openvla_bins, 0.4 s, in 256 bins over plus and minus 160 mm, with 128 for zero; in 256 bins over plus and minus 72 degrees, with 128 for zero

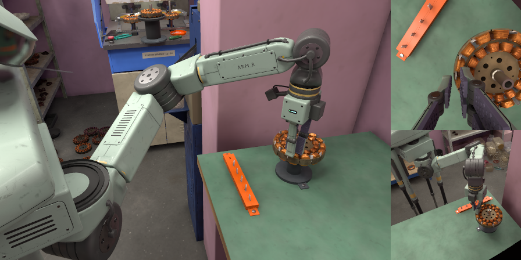R 238 44 720, 3 84 54, 65 -43 63, 12. Camera 557, -3 -84 -54

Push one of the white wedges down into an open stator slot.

128 123 125 128 128 128 26
